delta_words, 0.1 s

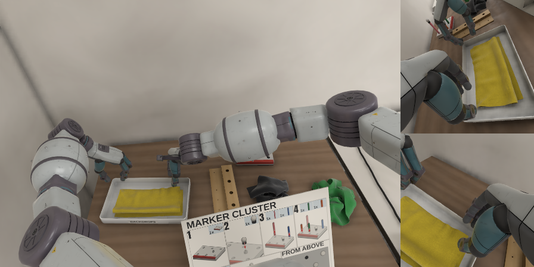R -156 835 696, -23 96 -15, -20 10 97, 35, tips 22 30 153, 30 86 155, 6 86 155. L -379 825 701, -8 100 -2, -96 -8 -27, 35, tips 21 -30 153, 30 -85 155, 6 -85 154. Base. Camera 931, -4 66 75, 100 6 0

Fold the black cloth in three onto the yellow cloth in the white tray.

R up 2 away 1 tipaway 0 open 1t500500500i500500500m500500500 L up 2 tipaway 0t500500500i500500500m500500500 B500500500
